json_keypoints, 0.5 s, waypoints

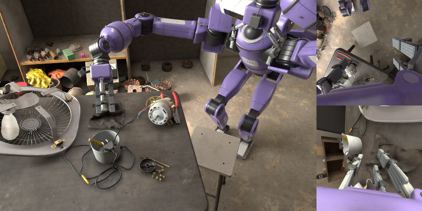R 838 -306 786, 53 55 -64, -44 -47 -77, 40. L 479 92 1006, 0 0 -100, 0 100 0, 128. Camera 1259 302 1433, -58 -46 -67, -62 78 0
{"right": {"points": [774.5, -372.1, 863.1, 851.0, -291.5, 808.8, 824.5, -319.5, 762.9]}, "left": {"points": [479.4, 92.1, 1125.7, 479.4, 166.2, 1005.8, 479.4, 18.2, 1005.7]}}

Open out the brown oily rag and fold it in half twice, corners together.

{"right": {"points": [816.6, -331.0, 895.4, 856.8, -287.7, 786.7, 817.6, -330.6, 771.7]}, "left": {"points": [479.4, 92.3, 1125.7, 479.4, 166.2, 1005.7, 479.4, 18.2, 1005.8]}}
